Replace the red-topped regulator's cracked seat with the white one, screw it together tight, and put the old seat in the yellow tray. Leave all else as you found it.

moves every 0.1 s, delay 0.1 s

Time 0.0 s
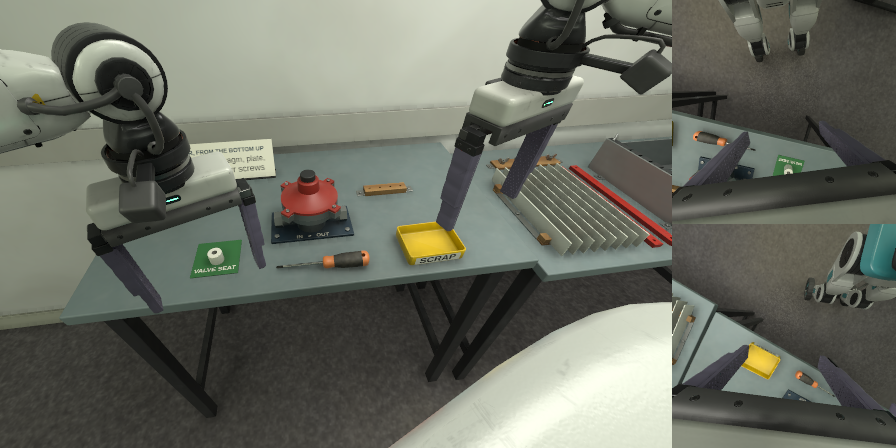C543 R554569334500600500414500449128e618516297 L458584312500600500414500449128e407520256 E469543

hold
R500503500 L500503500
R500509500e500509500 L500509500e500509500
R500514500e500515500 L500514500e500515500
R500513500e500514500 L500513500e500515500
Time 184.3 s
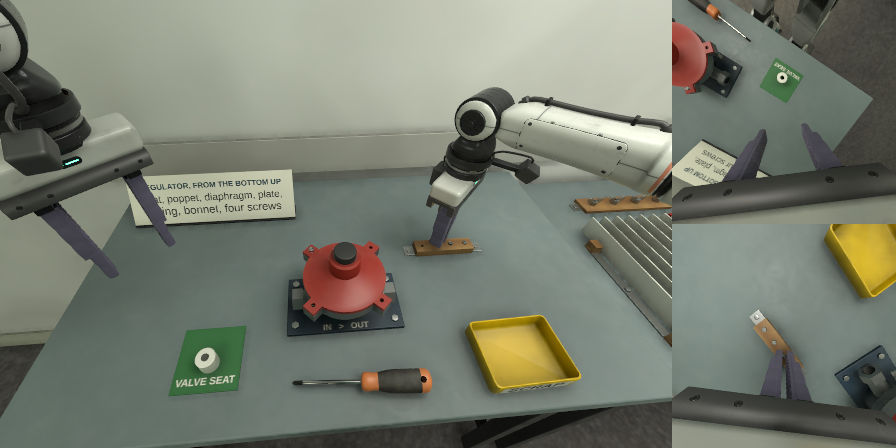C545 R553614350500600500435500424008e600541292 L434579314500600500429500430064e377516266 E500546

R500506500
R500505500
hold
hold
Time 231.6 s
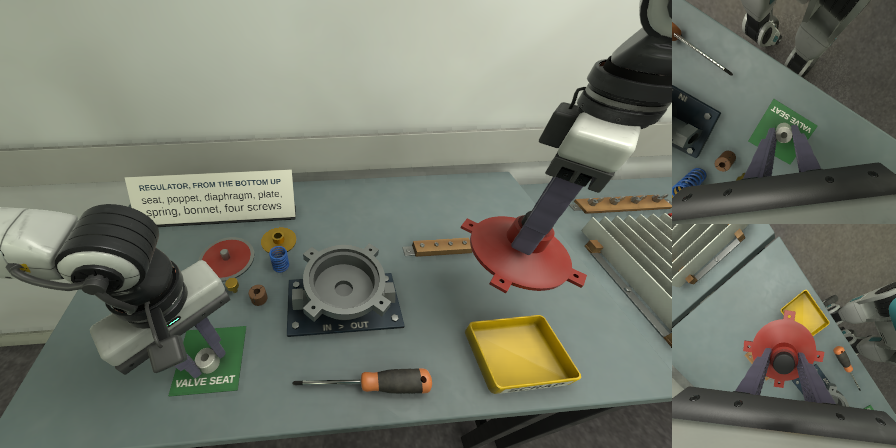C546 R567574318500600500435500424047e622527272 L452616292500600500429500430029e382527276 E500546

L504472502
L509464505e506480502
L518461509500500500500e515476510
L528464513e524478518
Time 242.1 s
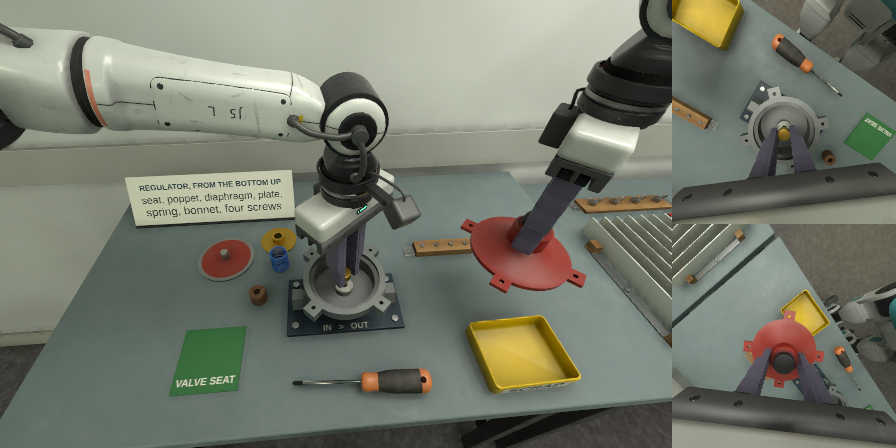C546 R567574318500600500435500424047e622527272 L504598318500600500429500430021e433517301 E500546

hold
L500500500
L500501499
L500502499
L500503500
L500503500
L500503500
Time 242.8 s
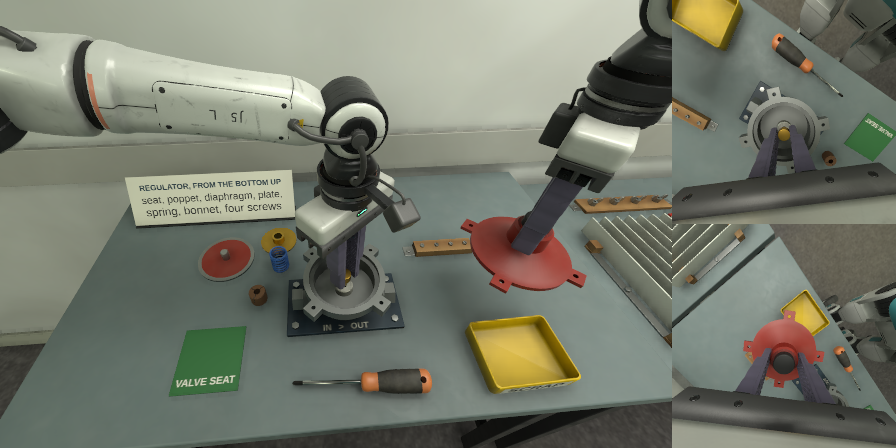C546 R567574318500600500435500424047e622527272 L504599318500600500429500430021e433517301 E500546

hold
hold
hold
L500505500
L500509500
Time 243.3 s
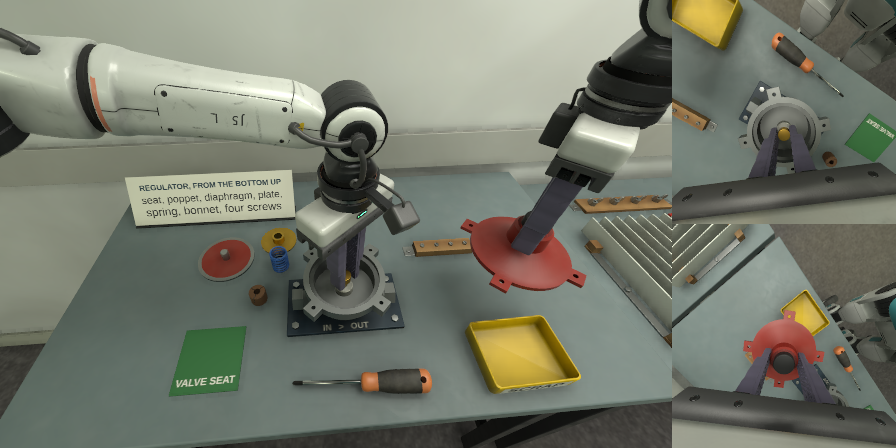C546 R567574318500600500435500424047e622527272 L504600318500600500429500430021e433518301 E500546

L500509500
L500507500
L500504500
L500501500500500500520
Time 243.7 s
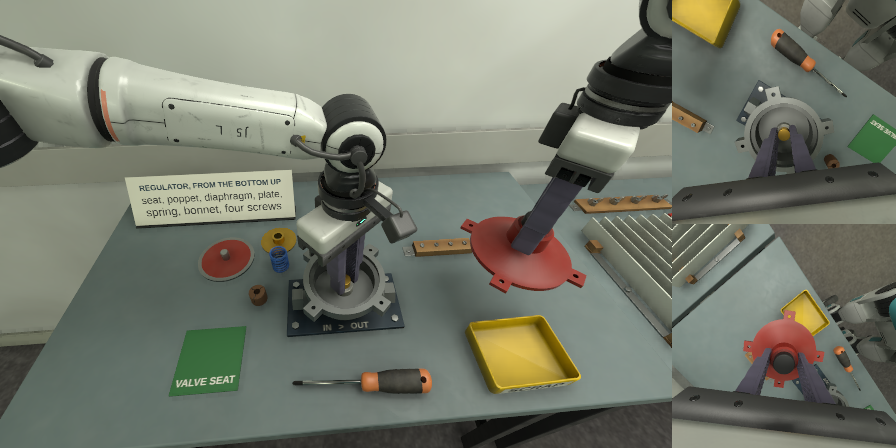C546 R567574318500600500435500424047e622527272 L504604318500600500429500430021e433520301 E500546

hold
hold
hold
hold
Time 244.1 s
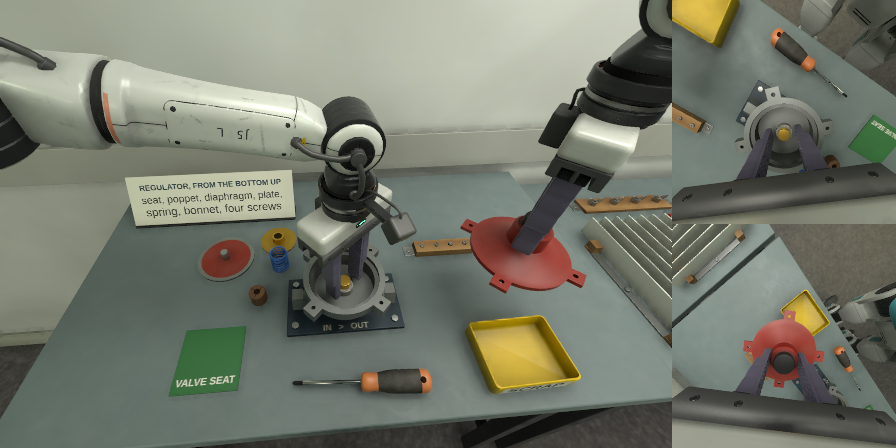C546 R567574318500600500435500424047e622527272 L504604318500600500429500430041e433520301 E500546

hold
L500489500
L499479500
L496479501
L492484503
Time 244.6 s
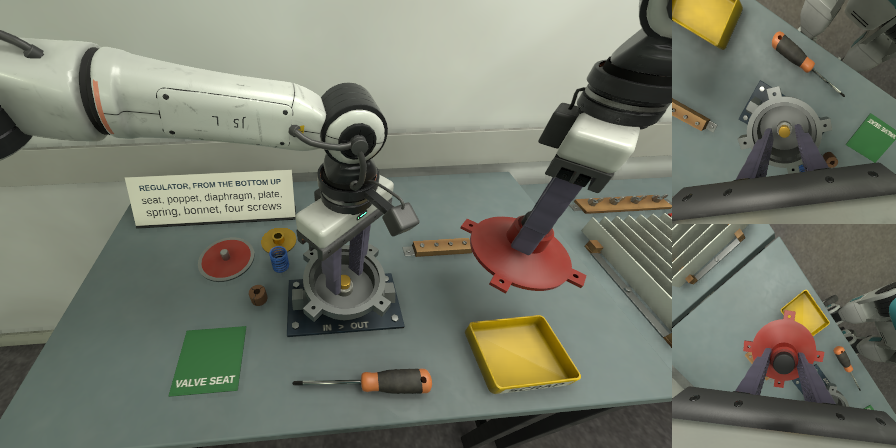C546 R567574318500600500435500424047e622527272 L504599318500600500429500430041e432518301 E500546

L480490509e484493496
L467496514e474496494
L457499519
L451500521500500500497
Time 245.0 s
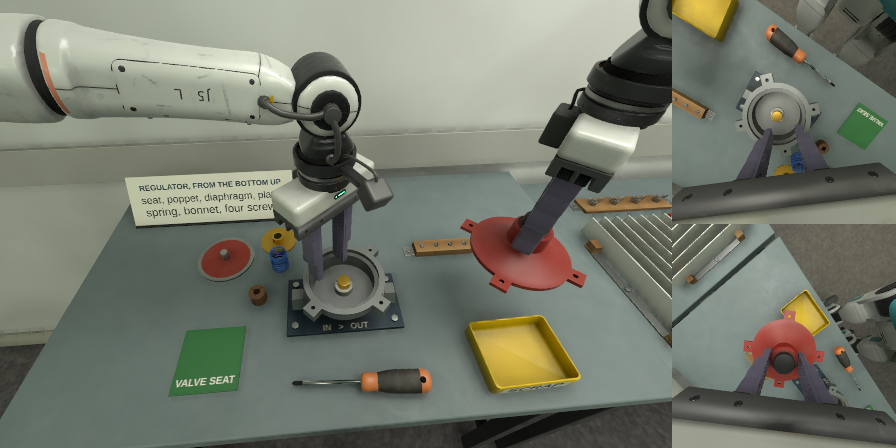C545 R567574318500600500435500424047e622527272 L496595322500600500429500430041e425515299 E500546

L450500521
L450501521
L450502522500500501500
L450504522e474505488
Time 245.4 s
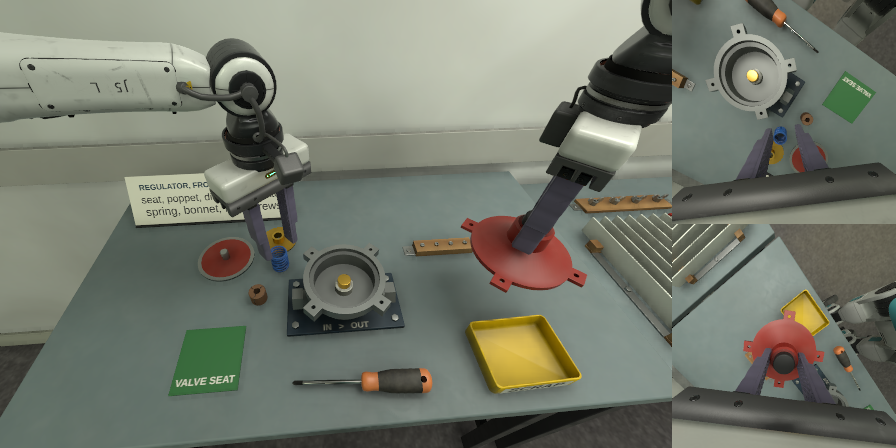C545 R567574318500600500435500424047e622527272 L474594331501600500429501430038e409517294 E500546

L451509521e478505489
L454515520
L462523516
L472528512
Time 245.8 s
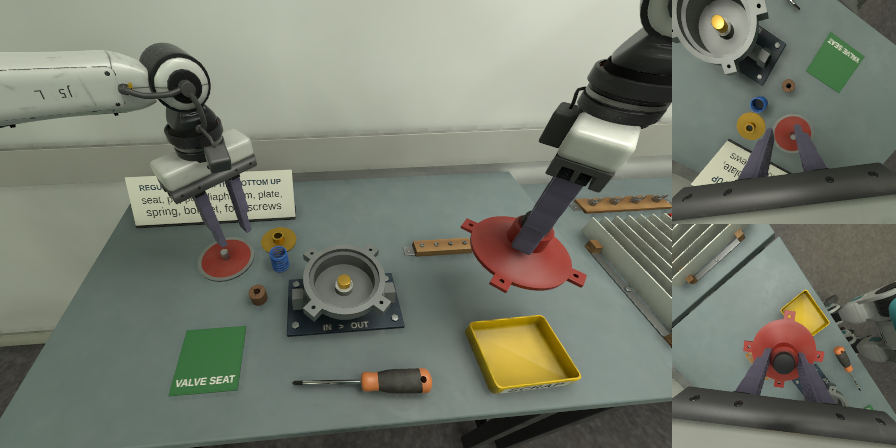C545 R567574318500600500435500424047e623527272 L453599341500600500429500430038e399520289 E500546

L484525507
L494518503
L499510500
L501505499
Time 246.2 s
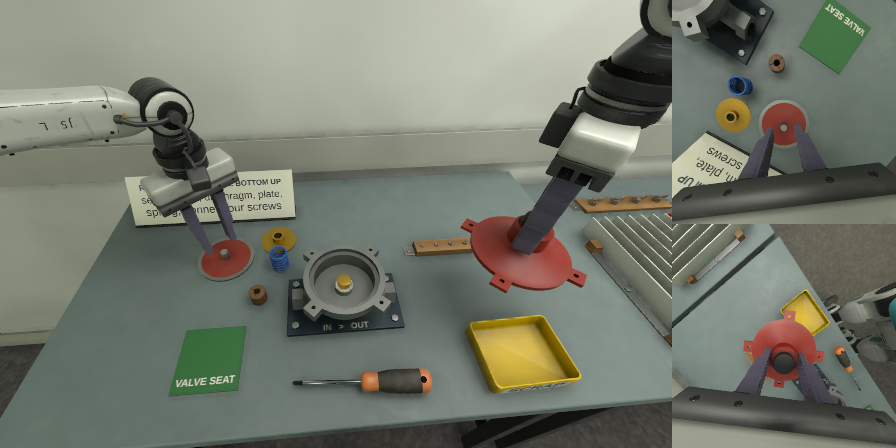C546 R567574318500600500435500424047e622527272 L445609344500600500429500430038e396526289 E500546

hold
L500501500
hold
hold
hold
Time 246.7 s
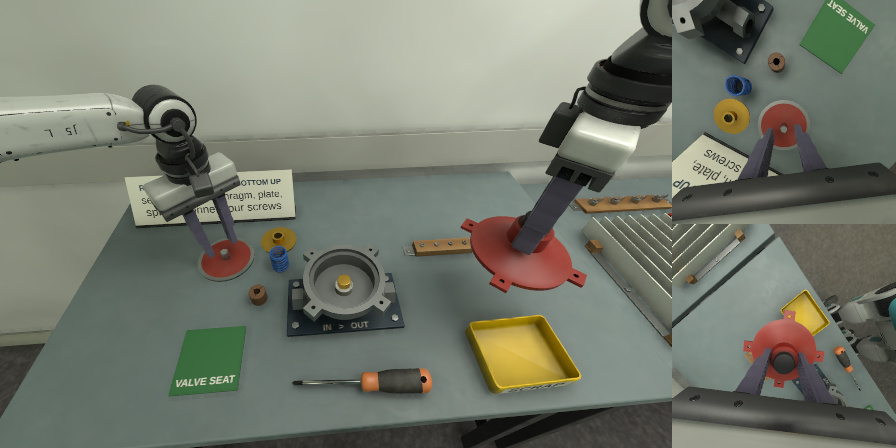C546 R567574318500600500435500424047e622527272 L445611344500600500429500430038e396526289 E500546

L500510500
L500518500
L500519500
L500515500500500500462
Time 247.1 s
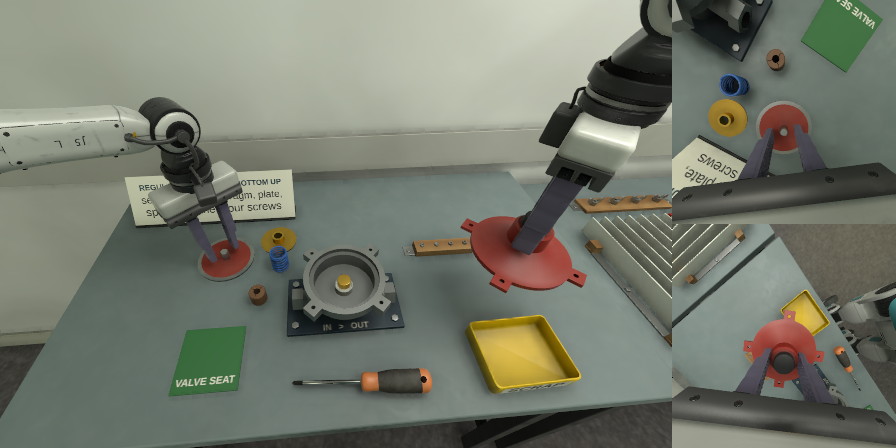C546 R567574318500600500435500424047e622527272 L445616344500600500429500430038e397528289 E500546

L500508500
L500503500
hold
hold
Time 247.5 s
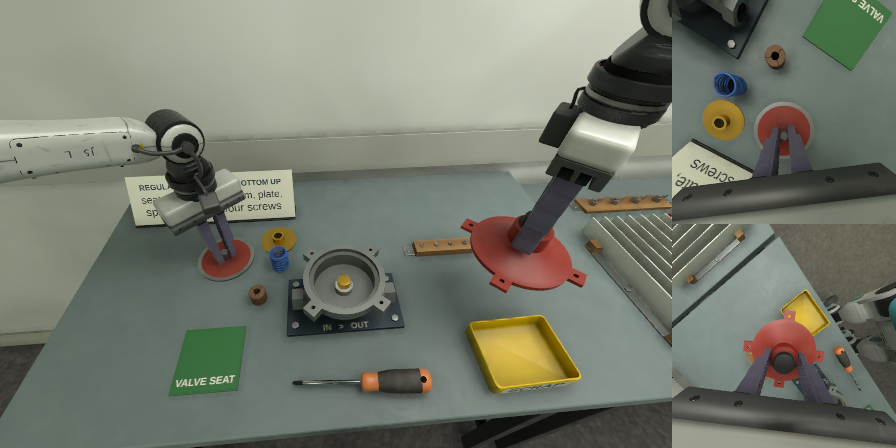C545 R567574318500600500435500424047e622527272 L445619344500600500429500430015e397530290 E500546

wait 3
L500493500
L501484500
L505471498
L510462496e501480498
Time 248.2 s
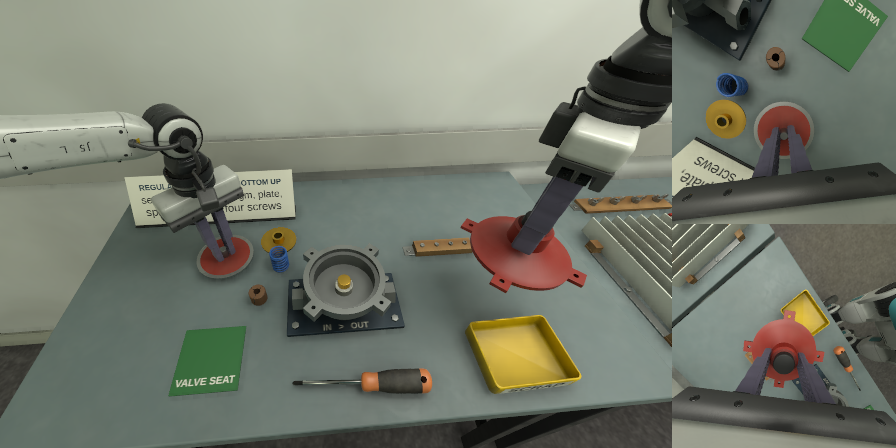C546 R567574318500600500435500424047e622527272 L445616344500600500429500430015e397529289 E500546

L519460491e506479501
L529464487e510481503
L537472484e515484506
L542480482e519487508
